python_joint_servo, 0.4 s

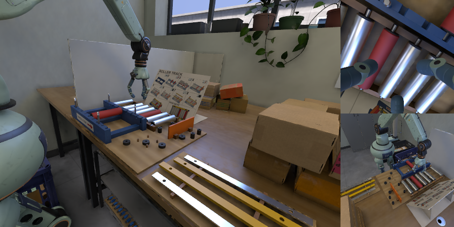R joints -10 40 90 -1 45 -79, 532 93 898, -2 0 -100, 2 100 0, 55, tips 0 -36 147, 31 18 146, -31 18 146. Torso joints 292. Base. Camera 15 -581 1108, 71 62 -34, 67 -74 6
arm.servo_j([-0.167, 0.690, 1.562, -0.024, 0.794, -1.372])
arm.gripper.move(0.055)
arm.move_thumb(0.000, -0.036, 0.147)
arm.move_index(0.031, 0.018, 0.146)
arm.move_middle(-0.031, 0.018, 0.146)
torso.move(0.292)
base.move(0.000, 0.000, 0.000)

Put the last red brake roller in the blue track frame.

arm.servo_j([-0.124, 0.860, 1.382, -0.025, 0.789, -1.423])
arm.move_index(0.030, 0.018, 0.146)
arm.move_middle(-0.030, 0.018, 0.146)
